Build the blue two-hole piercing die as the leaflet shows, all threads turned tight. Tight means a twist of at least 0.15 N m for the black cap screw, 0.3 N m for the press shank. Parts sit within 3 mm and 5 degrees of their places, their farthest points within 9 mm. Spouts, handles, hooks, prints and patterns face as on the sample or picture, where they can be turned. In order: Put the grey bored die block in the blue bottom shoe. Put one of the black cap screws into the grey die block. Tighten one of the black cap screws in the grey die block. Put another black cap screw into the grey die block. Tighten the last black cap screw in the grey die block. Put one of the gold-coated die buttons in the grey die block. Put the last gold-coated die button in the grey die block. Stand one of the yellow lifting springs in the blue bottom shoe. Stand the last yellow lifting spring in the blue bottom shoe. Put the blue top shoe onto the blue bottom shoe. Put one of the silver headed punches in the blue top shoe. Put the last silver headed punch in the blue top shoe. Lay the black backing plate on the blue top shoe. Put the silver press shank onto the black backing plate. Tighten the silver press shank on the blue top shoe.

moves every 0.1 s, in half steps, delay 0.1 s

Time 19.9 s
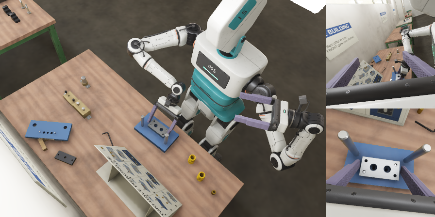C557 R512810411467585458422500563120e479733485 L583697379407515533536522591128e652762351

R502472500502500498500
R500472502509502493500
R500480502518502487460
R500492502524500480460
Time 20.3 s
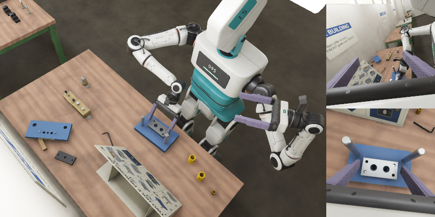C557 R513805411468586461423500563120e479729485 L583698379407515533536522591128e651762351

R502500502526500476460
R502504502528500476460
R504504501528498478460
R504504503526500478460e508496479
